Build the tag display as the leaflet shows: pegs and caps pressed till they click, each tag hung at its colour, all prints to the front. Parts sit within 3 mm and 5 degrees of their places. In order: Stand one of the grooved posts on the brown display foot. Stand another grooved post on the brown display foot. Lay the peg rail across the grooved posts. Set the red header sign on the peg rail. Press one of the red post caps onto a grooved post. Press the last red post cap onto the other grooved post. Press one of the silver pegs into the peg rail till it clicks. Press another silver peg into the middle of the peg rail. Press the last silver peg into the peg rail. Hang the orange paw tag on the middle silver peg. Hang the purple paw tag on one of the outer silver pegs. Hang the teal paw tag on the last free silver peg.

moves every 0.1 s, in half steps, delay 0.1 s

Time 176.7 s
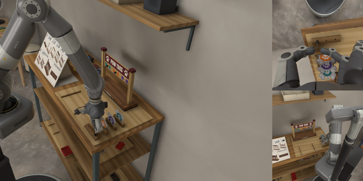C535 R465717462500600501455500589015t500480658i530622659m500518660r470625657e411565456

R500512500
R500520500500498500500
R500530500
R500536500497500501500
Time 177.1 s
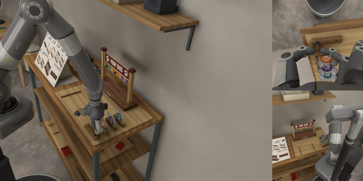C535 R465721462500600500454500589015t500480658i530622659m500518660r470625657e415567457

R501536503
R501530503
R500524500
R501514498
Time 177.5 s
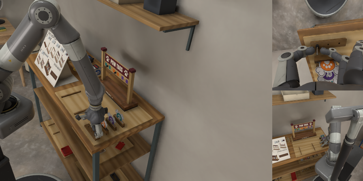C535 R465728462500600499454501589015t500480658i530622659m500518660r470625657e420571459

R500508500
hold
hold
R500500500t500502500i500503497m500498500
Rt500505500m500495500
